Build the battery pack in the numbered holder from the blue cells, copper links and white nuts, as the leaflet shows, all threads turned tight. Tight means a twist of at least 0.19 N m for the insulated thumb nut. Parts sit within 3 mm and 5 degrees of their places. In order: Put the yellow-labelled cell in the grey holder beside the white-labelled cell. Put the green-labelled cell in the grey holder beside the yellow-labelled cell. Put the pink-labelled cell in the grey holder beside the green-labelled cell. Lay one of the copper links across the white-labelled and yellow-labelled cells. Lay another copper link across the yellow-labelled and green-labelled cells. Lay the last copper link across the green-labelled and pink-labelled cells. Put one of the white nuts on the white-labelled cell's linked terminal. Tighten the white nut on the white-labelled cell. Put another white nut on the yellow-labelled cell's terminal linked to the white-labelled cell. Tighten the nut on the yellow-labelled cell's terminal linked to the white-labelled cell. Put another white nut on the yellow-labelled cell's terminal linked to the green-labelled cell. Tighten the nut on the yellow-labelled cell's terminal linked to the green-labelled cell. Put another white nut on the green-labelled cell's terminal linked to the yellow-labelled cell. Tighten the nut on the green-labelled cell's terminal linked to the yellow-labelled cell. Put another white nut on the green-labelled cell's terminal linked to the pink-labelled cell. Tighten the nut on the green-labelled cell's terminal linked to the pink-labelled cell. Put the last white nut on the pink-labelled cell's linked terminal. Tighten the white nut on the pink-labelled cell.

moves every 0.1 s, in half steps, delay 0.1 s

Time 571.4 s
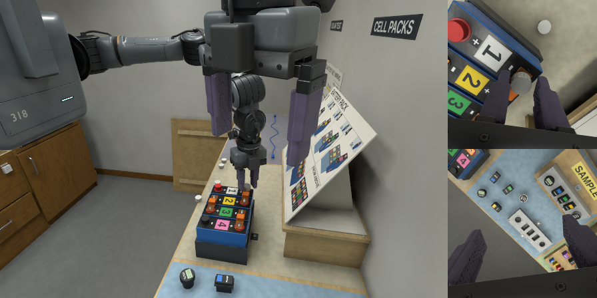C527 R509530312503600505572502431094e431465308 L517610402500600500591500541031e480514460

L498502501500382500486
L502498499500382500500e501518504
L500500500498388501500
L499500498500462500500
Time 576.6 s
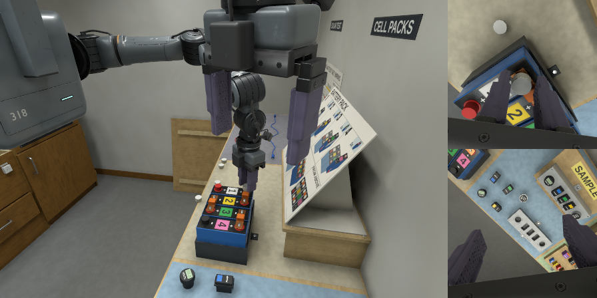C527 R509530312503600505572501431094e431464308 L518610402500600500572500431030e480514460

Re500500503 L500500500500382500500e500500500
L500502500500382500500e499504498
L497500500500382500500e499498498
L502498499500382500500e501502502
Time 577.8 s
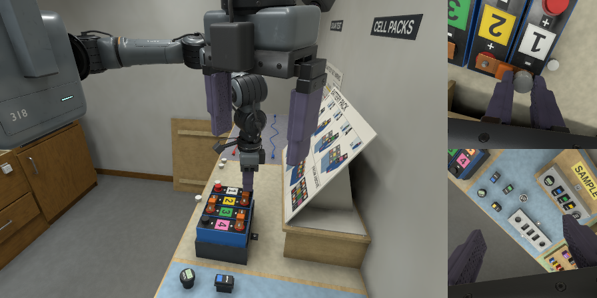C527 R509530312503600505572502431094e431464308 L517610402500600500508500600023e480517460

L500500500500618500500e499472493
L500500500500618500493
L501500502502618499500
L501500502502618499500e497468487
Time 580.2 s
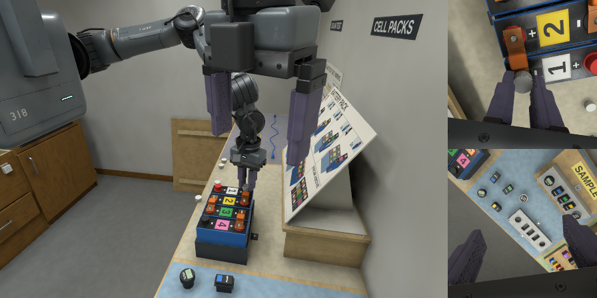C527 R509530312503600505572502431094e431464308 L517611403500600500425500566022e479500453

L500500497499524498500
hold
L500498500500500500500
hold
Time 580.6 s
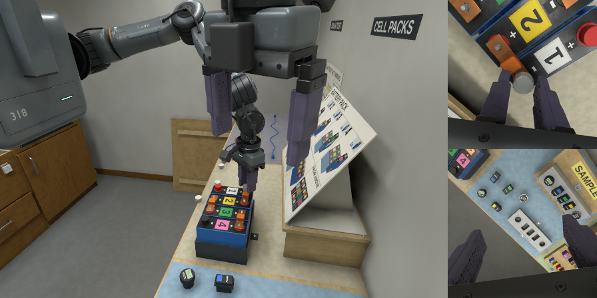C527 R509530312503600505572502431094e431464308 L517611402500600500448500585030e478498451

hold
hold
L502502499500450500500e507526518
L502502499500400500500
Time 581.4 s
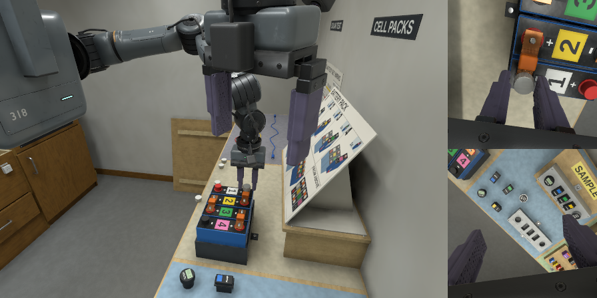C527 R509530312503600505572502431094e431464308 L517610402500600500400500510030e480505456

L501502502500382500500
L500500500500382500500e502524509
L500500500500382500500
L500500500500382500500
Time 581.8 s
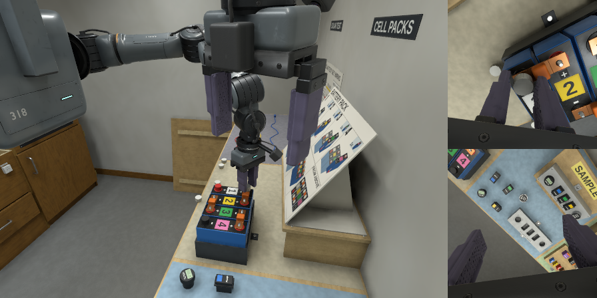C527 R509530312503600505572502431094e431464308 L517610402500600500430500428030e480512459

L498502501500382500500e501516507
L500500500500380500500e500496500
L502498499500380500500e499496496
L500498500500382500500e499498498
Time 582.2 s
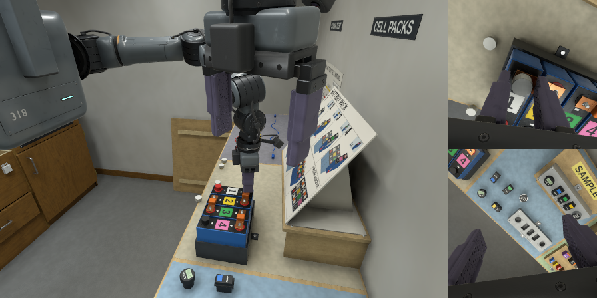C527 R509530312503600505572502431094e431464308 L518610402500600500524500403030e480515460

L500502500500382500500e500500500
L498500501501382502500e500502497
L499498498500382500500e499494496
L502500499500382500500e499498496
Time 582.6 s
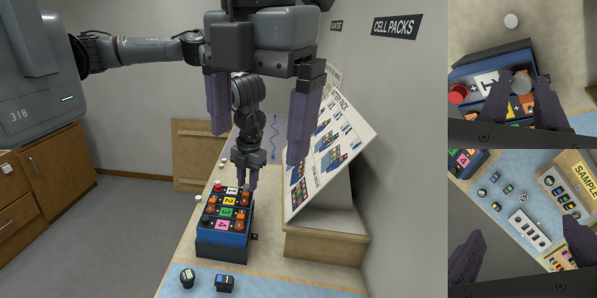C527 R509530312503600505572501431094e431465308 L517610402500600500585500448030e480515460

L498502501500382500500e499500498
L500500500500382500500e499502498
L498500501500382500500e501504504
L502498499500380500500e501498502
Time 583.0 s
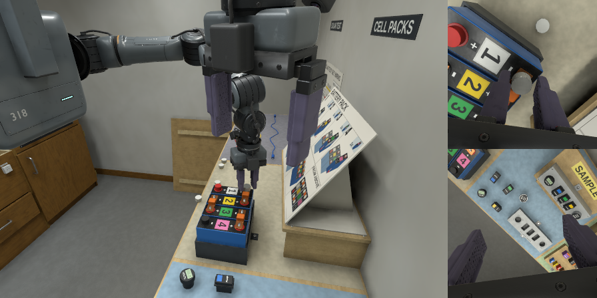C527 R509530312503600505572502431094e431465308 L517611402500600500594500534030e480515460

L500502500500380500500e501500502
L500500500500382500487e500498500
L500500500500382500500
L500500500500398500500
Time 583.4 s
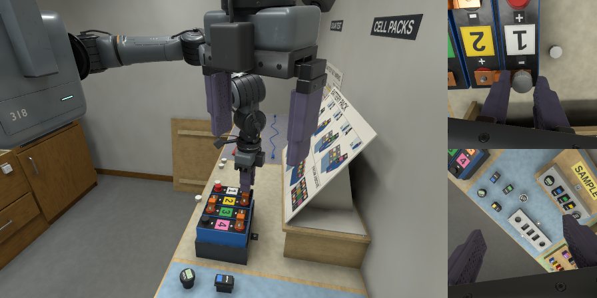C527 R509530312503600505572502431094e431464308 L517610402500600500532500595030e480514460

L500502500498480501500e498504501
L500500500500570500500
L500500500500610500500
L500500500500618500500e498468488
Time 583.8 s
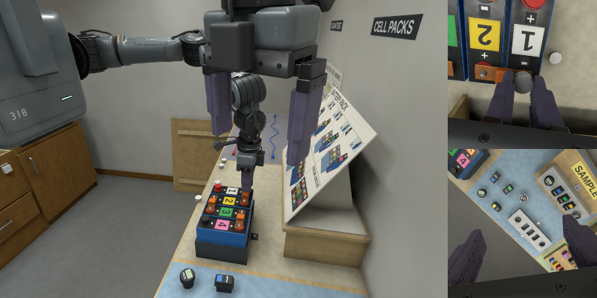C527 R509530312503600505572502431094e431464308 L517611402500600500537500593023e480515460

L500500500500620500492
L501500502500620500500
L501500502500618500500e497470487
L501500502499618498500
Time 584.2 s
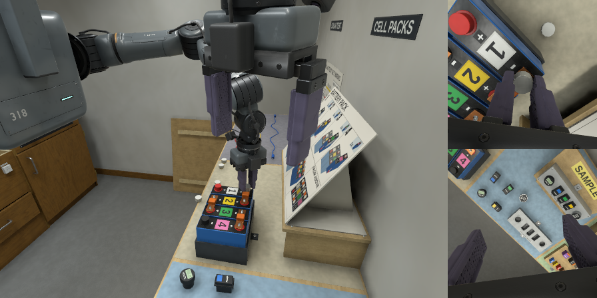C527 R509530312503600505572502431094e431465308 L517611402499600500596501529022e480509457

L503500500499618498500
L504500502502618499500
L504500502500618497500e497482490
L504500502500618497500e499494498
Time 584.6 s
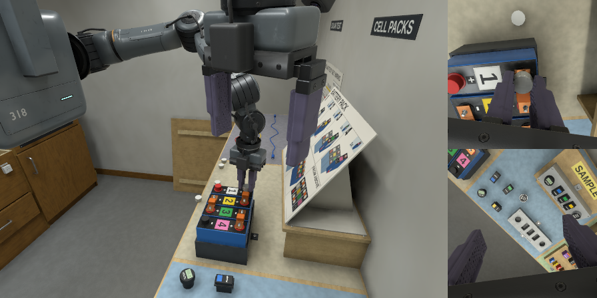C527 R509530312503600505572502431094e431464308 L517611402499600500575500434022e479502454

L506500501500618497500e500502500
L506500501499618498500e500500500
L506500501499618498500e500498500
L506500501499618498500e501504502
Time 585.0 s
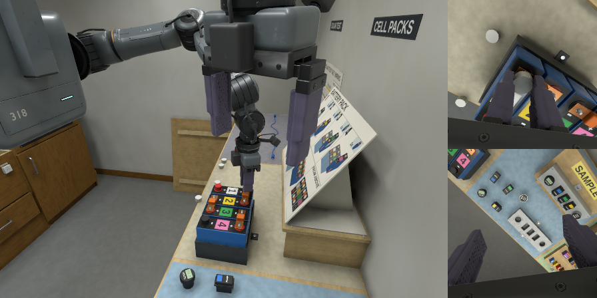C527 R509530312503600505572502431094e431464308 L517611402499600500507500400022e479502454

L507500499499618498500e501504504
L506500498499620498500e500500503
L506500498499618498500e499496498
L506500498497618500500e500500503
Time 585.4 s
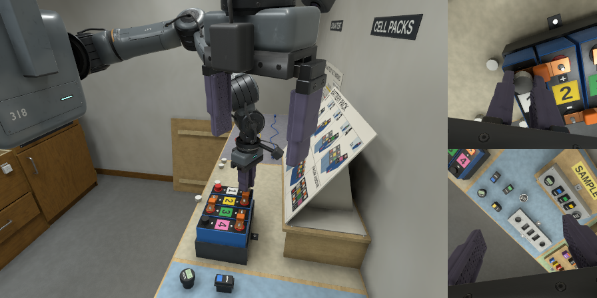C527 R509530312503600505572502431094e431464308 L517611403500600501426500432022e479502454

L505500496497620500500e500500503
L505498496497618500500e501504502
L503498498499618498500e501502502
L503498498499618498510e500498500
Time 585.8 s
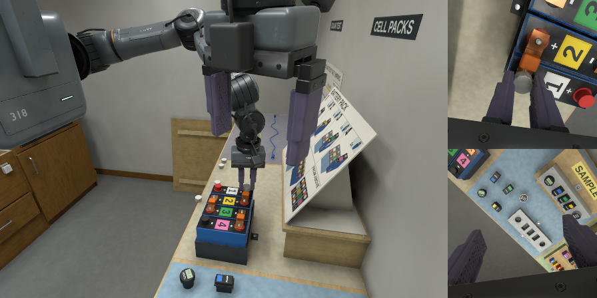C527 R509530312503600505572502431094e431464308 L517611403500600500401500515022e479502454

L503498498498618501508
L502498496498610501500
L500498497499570498500
hold
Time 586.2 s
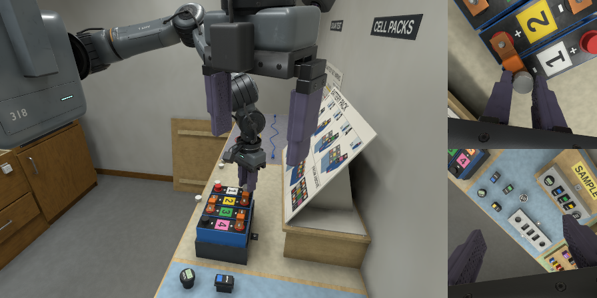C527 R509530312503600505572502431094e431464308 L517611402500600500444500583030e478499452

L500502500500504500500
hold
L500500500
hold
hold
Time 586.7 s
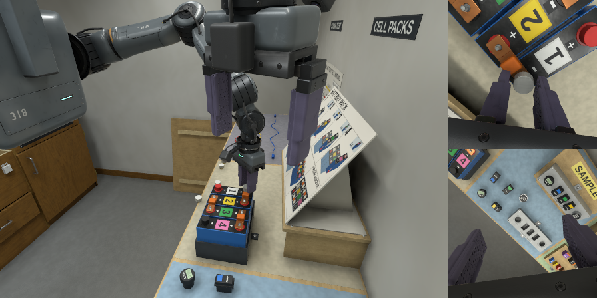C527 R509530312503600505572502431094e431464308 L517611402500600500448500585030e478498451

L500500500500450500500
L502500499500400500500e510546528
L500500500500382500500
L500500503500382500500
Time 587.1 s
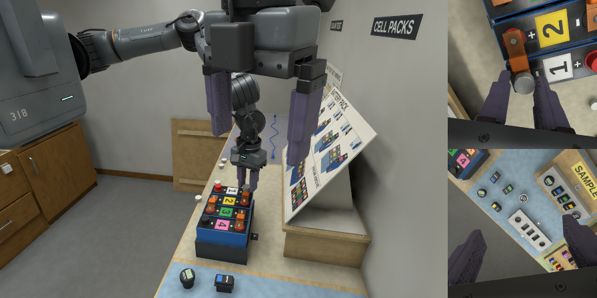C527 R509530312503600505572502431094e431465308 L517611402500600500414500552030e479503454

L500500500500382500500
L500502500500382500500
L500500500500382500500e502524509
L501500502500382500500
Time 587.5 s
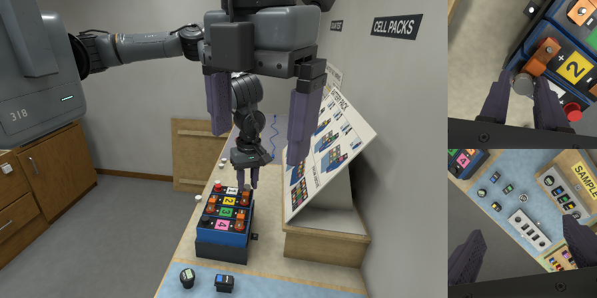C527 R509530312503600505572502431094e431465308 L517611402500600500406500465030e480511458

L500500500500382500500
L499502498500382500500e502518506
L500500500500380500500e500500500
L500500500500382500500e500500500
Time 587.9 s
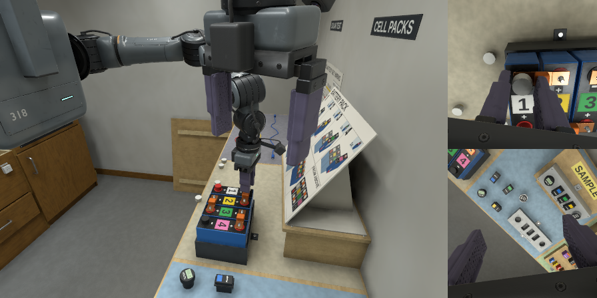C527 R509530312503600505572502431094e431464308 L517611402500600500468500405030e480515460

Re499496498 L500500500500382500500e500498497
L500500500500382500500e500494497
L502500499500382500500e500498497
L498502501500382500500e500500500
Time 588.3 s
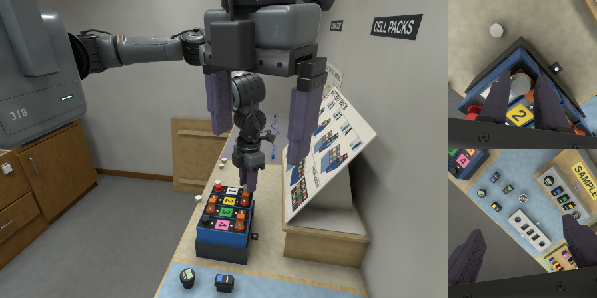C527 R509530312503600505572501431094e431464308 L518611402500600500554500416030e480514460

L500500500500380500500e501502502
L500498500500382500500e500502500
L500500500498382501500e500500503
L500500500498382501500e500500503
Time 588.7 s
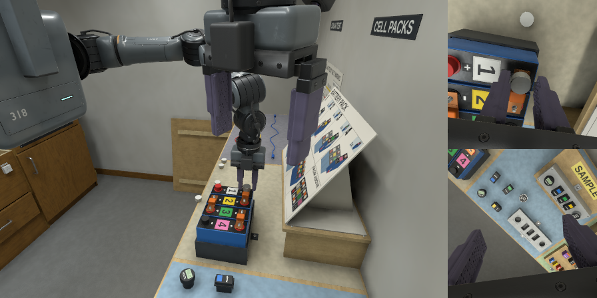C527 R509530312503600505572502431094e431464308 L517611402500600500599500490030e480515460

L500500500500382500500e499496496
L500498500500382500500e499498498
Re500500497 L500500500500382500500e500502500
L498504501500380500481e501508504
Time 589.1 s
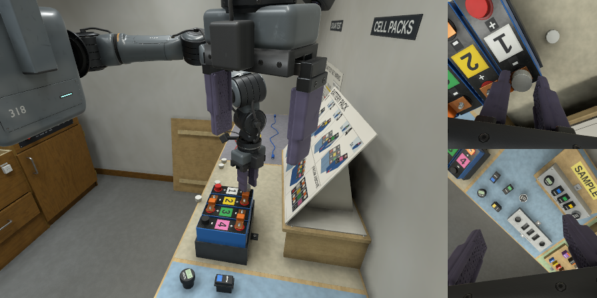C527 R509530312503600505572501431094e431463307 L518610402500600500570500571030e480514460

L497500500500380500500
L502496499500398500500
L500502500498482501500
L500502500498570501500e500482497
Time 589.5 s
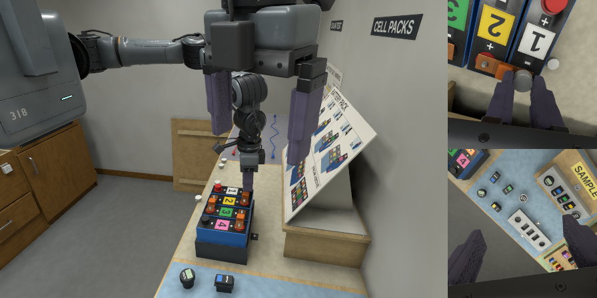C527 R509530312503600505572501431094e431464308 L517611402500600500502500600022e480518461

L500502500500612500500
L498502501500618500500
L498502501502620499500
L500502503502618499500e498468488
